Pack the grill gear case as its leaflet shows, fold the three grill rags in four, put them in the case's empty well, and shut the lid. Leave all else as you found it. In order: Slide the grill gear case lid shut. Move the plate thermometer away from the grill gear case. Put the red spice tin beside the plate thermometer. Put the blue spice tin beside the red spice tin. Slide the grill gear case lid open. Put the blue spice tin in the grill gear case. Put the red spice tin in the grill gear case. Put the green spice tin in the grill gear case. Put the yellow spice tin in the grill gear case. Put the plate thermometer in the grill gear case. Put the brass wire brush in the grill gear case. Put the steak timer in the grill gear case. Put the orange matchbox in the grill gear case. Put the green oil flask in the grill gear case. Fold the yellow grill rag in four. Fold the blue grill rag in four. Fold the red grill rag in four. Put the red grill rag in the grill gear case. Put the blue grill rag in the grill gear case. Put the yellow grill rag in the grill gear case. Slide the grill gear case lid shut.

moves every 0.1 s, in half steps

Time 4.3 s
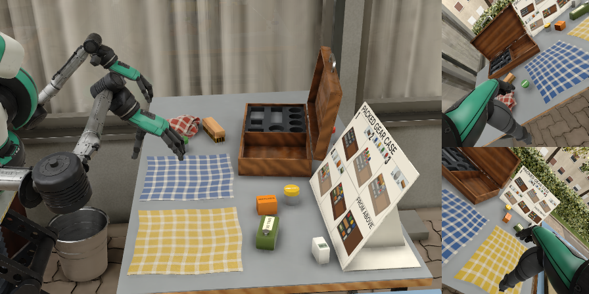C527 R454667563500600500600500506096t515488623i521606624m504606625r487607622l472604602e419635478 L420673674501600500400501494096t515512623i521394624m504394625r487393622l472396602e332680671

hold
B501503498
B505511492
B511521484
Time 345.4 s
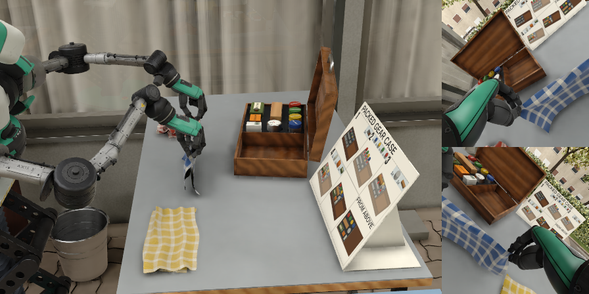C527 R473686599504600501599495513000t516539625i525551626m506552626r490543556l478542551e410661520 L472684659505600500400505502000t516458622i523445625m506446623r490457556l478458551e370644700

R475518499501498492500 L475518499500504494500
R462528499502496488500 L462528499500504489500
R458532497501496485500 L458532497499504487500
R456536497501496485500 L454536498499504485500
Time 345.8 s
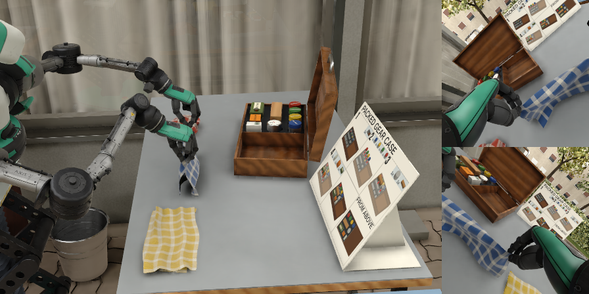C527 R467691599512599502598487516000t516539625i525551626m506552626r490543556l478542551e408666515 L466689659512599499401512505000t516458622i523445625m506446623r490457556l478458551e362645703

R456534497503496486500 L456534499499504485500
R464528500502496488500 L464528500500504489500
R475520499501496492500 L475518499500504494500
R487510500e499502491 L487510500500502496500
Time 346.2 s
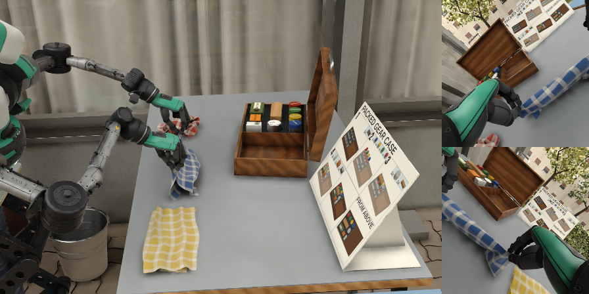C527 R460696598521598504596479518000t516539625i525551626m506552626r490543556l478542551e405671510 L459695659520598499402521508000t516458622i523445625m506446623r490457556l478458551e353645706

hold
hold
hold
L498498499
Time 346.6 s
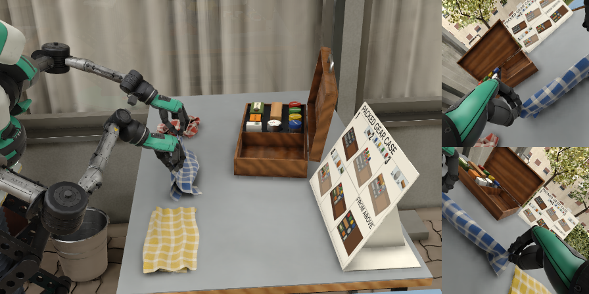C527 R459697598521598504596479518000t516539625i525551626m506552626r490543556l478542551e405671510 L458695658522598498403522508000t516458622i523445625m506446623r490457556l478458551e352645706

hold
R498498499 L496496499
R492496499501500496500 L492490499501500498500
R486494497502500494500 L487484501500502496500
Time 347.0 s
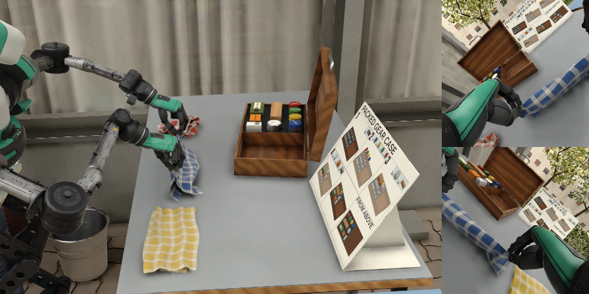C527 R459697598522598504596478518000t516539625i525551626m506552626r490543556l478542551e405671510 L457695658522598499403522508000t516458622i523445625m506446623r490457556l478458551e351645707

R480494497502498494500 L482480502498502493500
R482492498502498494500 L481480499498502493500
R484494498502498494500 L483482500
R488496498 L487486500499500497500
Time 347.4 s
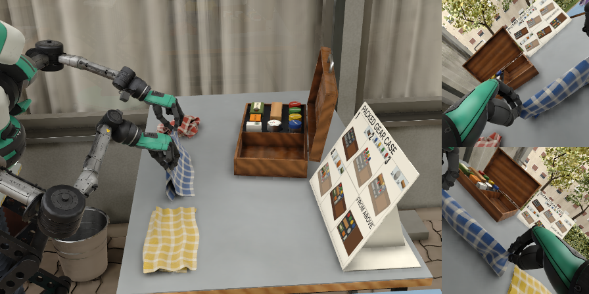C527 R455695598526596506595473519000t516539625i525551626m506552626r490543556l478542551e404672507 L454691658526597498404526509000t516458622i523445625m506446623r490457556l478458551e346643708

R494498498499500497500 L494492500501500498500
hold
R500500500500500500500
hold
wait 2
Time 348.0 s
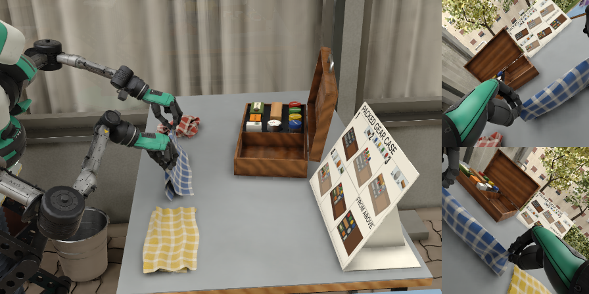C527 R454695598527596506594473519000t516539625i525551626m506552626r490543556l478542551e404672507 L453690658527596498404527509000t516458622i523445625m506446623r490457556l478458551e345643708

R492498499501498498500 L491500501499502497500
R481500499501496496500 L482500502498502493500
R477500500502496494500 L476502502499502491500
R477500500503496492500 L475504499499502491500
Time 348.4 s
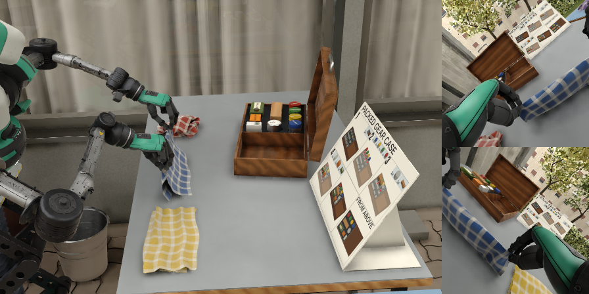C527 R451695598529595507593470521000t516539625i525551626m506552626r490543556l478542551e403673506 L450690659531595497406531510000t516458622i523445625m506446623r490457556l478458551e341642708

R477504498501496492500 L477508498498502493500
R479510499500496494500 L481514499498502495500
R481514499502498494500 L483516500500502496500
R483514500502498494500e493504489 L483518500500502496500
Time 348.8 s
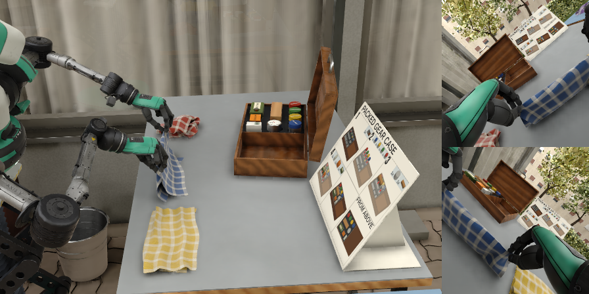C527 R447697598534594509591465523000t516539625i525551626m506552626r490543556l478542551e401675503 L446693658535594496407535511000t516458622i523445625m506446623r490457556l478458551e337640709

R484514498 L484518498500502496500
R486512497501498496500 L486514497500502496500
R492508497501500498500 L492508499
R496502499
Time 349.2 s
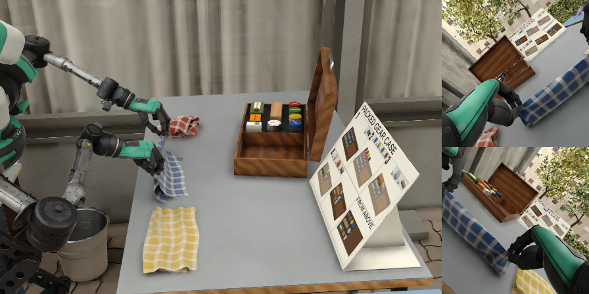C527 R445699597536593510590463523000t516539625i525551626m506552626r490543556l478542551e400676502 L444695658537593495408537512000t516458622i523445625m506446623r490457556l478458551e334640709

hold
hold
L500500500
R494508500501500498500 L494510500499502497500
R487518500501498496500 L487520500500502496500
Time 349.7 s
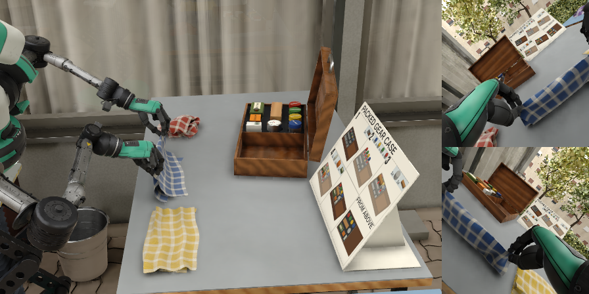C527 R445700597536593510590463523000t516539625i525551626m506552626r490543556l478542551e400676502 L444696658538593495408538512000t516458622i523445625m506446623r490457556l478458551e334640709

R483526500500498494500 L481528499500504496500
R481528499500498494500 L479528499500504496500
R479530499502498494500 L478530501500504494500
R482528498502498494500 L478532501498504493500
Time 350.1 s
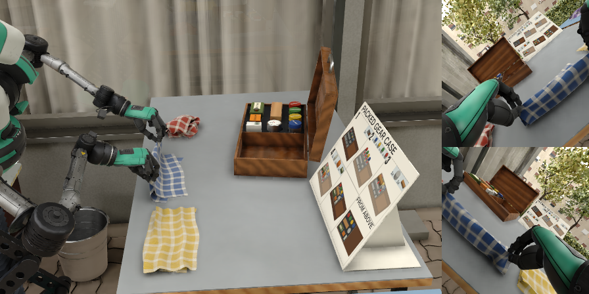C527 R441705597540591511588459524000t516539625i525551626m506552626r490543556l478542551e397679500 L440702658541591494410541514000t516458622i523445625m506446623r490457556l478458551e331639709

R482528498502498494500 L479532499498504493500
R484526498502498494500e492508493 L481530499498504495500
R485528499502498494500e491508495 L484528498500504496500
R487526500501498492500e491508495 L485528501500504496500
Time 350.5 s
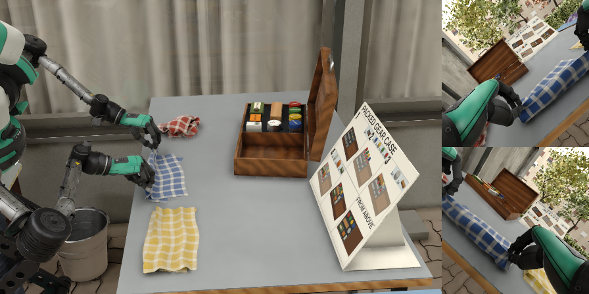C527 R438711597543589513586455525000t516539625i525551626m506552626r490543556l478542551e395681499 L436708658544589491412545516000t516458622i523445625m506446623r490457556l478458551e330640709

R488526498500498494500 L485528499498504493500
R486526497502498494500 L485528499498502493500
R488524498502498494500 L489526500500502494500
R489520500501498496500 L491522501500502496500
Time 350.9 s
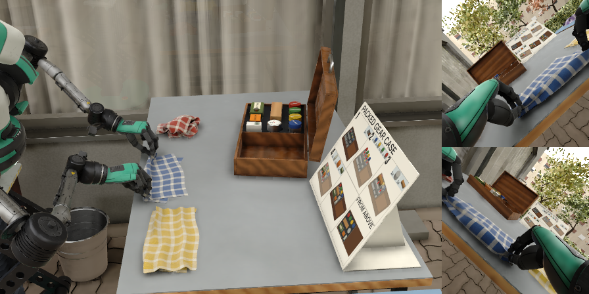C527 R435716597547587514583451526000t516539625i525551626m506552625r490543556l478542551e392684498 L434714658548587490415549518000t516458622i523445625m506446623r490457556l478458551e330641709

R496510500501498498500 L494512500
L498504499
hold
hold
R500498500i497491497 L500496500
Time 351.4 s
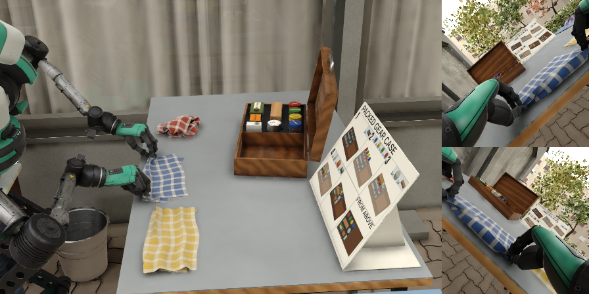C527 R435717597548587515582450526000t516539625i525551626m506552625r490543556l478542551e392684497 L433716658549587489415550518000t516458622i523445625m506446623r490457556l478458551e330641709

R500496500t501511496i498496499m500497498r500499502l500499501 L500494500t500498499i500502499m500499500r500501502l500501501
R500494500t500499498i499507500m500507499r500498506l501497503 L500494500t499506501i500495500m501493501r500501504l501502505
R500494500t499491499i499508499m500513500l501498507 L500494500t499513502i501490501m501490502r500502508l501503506
R500494500t500489499i500515500m500514500 L500494500t499514503i500489501m500491502l501502507
